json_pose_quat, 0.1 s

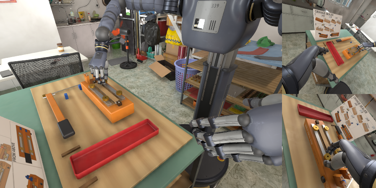R 496 -273 99, 0 0 -100, 76 65 0, 29, tips 15 25 124, 23 69 126, 7 69 125, -10 40 64, -22 39 58. L 517 297 256, -36 -74 -57, -93 31 18, 96, tips 15 12 123, 21 -106 124, 4 -106 125, -13 -107 122, -28 -104 102. Base. Camera 766 371 441, -51 -67 -54, -78 63 -3
{"right": {"position": [0.496, -0.273, 0.099], "rotation": [0.002, -0.420, -0.908, 0.001], "gripper": 0.029, "thumb": [0.015, 0.025, 0.124], "index": [0.023, 0.069, 0.126], "middle": [0.007, 0.069, 0.125], "ring": [-0.010, 0.040, 0.064], "little": [-0.022, 0.039, 0.058]}, "left": {"position": [0.517, 0.297, 0.256], "rotation": [0.419, 0.552, -0.692, 0.202], "gripper": 0.096, "thumb": [0.015, 0.012, 0.123], "index": [0.021, -0.106, 0.124], "middle": [0.004, -0.106, 0.125], "ring": [-0.013, -0.107, 0.122], "little": [-0.028, -0.104, 0.102]}, "base": [0.000, 0.000, 0.000]}

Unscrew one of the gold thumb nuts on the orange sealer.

{"right": {"position": [0.495, -0.273, 0.098], "rotation": [0.002, -0.522, -0.853, 0.001], "index": [0.023, 0.068, 0.126], "middle": [0.007, 0.068, 0.125], "ring": [-0.010, 0.041, 0.066], "little": [-0.022, 0.039, 0.060]}, "left": {"position": [0.517, 0.297, 0.255]}}
